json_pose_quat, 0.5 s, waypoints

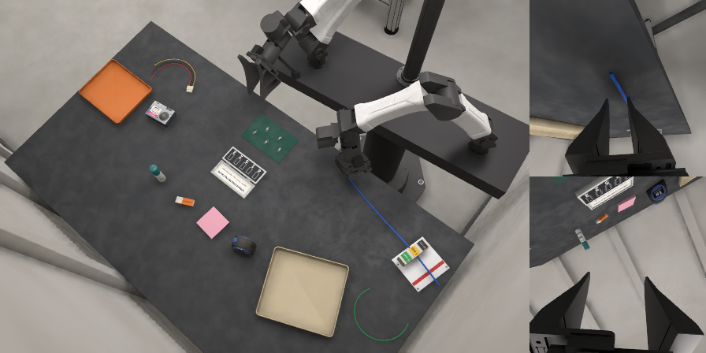R 345 -331 1015, 97 -4 -26, 18 83 53, 75. L 361 12 855, 36 40 -84, -83 55 -10, 25. Camera 879 232 2269, -24 -29 -93, -57 81 -10
{"right": {"position": [0.345, -0.331, 1.015], "rotation": [0.587, 0.244, 0.755, 0.161], "gripper": 0.075}, "left": {"position": [0.361, 0.012, 0.855], "rotation": [0.266, -0.464, 0.841, 0.089], "gripper": 0.025}}

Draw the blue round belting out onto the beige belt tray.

{"right": {"rotation": [0.586, 0.242, 0.756, 0.163]}, "left": {"position": [0.362, 0.013, 0.835], "rotation": [0.267, -0.458, 0.843, 0.088]}}
